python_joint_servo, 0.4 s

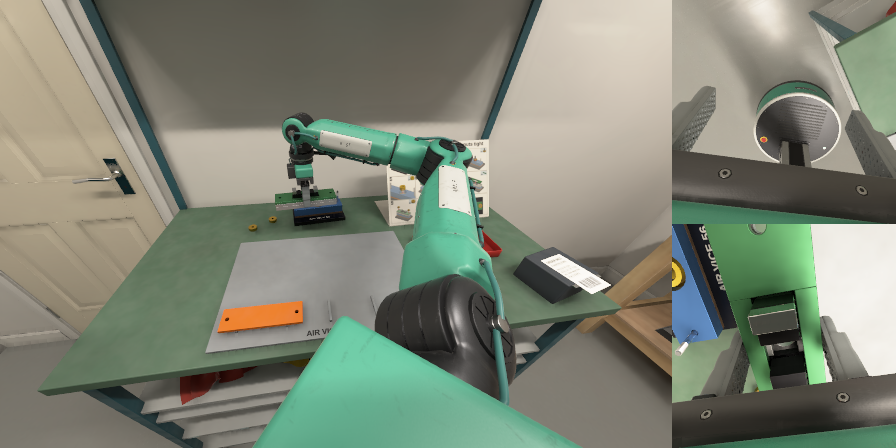R joints 128 78 -118 96 -82 98 -28, 514 -557 157, 0 -1 -100, -70 72 0, 56. L joints 127 27 -113 69 122 -98 37, 671 208 326, 0 0 -100, 0 -100 0, 110. Torso joints 562. Base. Head -58 36. Camera 102 -77 509, 43 -69 -59, -85 -53 0
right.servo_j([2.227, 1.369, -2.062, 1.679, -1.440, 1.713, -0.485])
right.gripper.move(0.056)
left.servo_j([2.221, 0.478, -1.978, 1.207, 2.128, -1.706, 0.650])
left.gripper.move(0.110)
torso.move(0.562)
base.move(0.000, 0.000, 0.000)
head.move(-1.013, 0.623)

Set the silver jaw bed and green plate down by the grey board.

right.servo_j([2.189, 1.395, -2.088, 1.899, -1.446, 1.630, -0.294])
right.gripper.move(0.046)
left.servo_j([2.220, 0.478, -1.978, 1.209, 2.127, -1.703, 0.651])
torso.move(0.563)
